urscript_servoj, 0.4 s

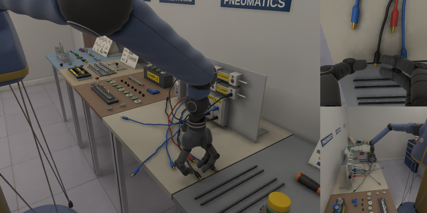R joints 84 79 -118 99 -59 -9 118, 550 -688 33, -1 -5 -100, 99 -17 0, 26, tips 0 -25 159, 15 23 160, -15 24 160. Torso joints 874. Base. Camera 41 -1212 639, 51 74 -43, 82 -58 -3
servoj([1.4720, 1.3733, -2.0513, 1.7212, -1.0229, -0.1490, 2.0661])
rq_move(212)
set_thumb([0.000, -0.025, 0.159])
set_index([0.015, 0.023, 0.160])
set_middle([-0.015, 0.024, 0.160])
set_torso([0.874])
set_base([0.000, 0.000, 0.0000])

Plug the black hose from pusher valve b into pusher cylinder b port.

servoj([1.4530, 1.3409, -2.0923, 1.6728, -0.9585, -0.1386, 2.1317])
rq_move(211)
set_base([0.000, 0.000, -0.0001])
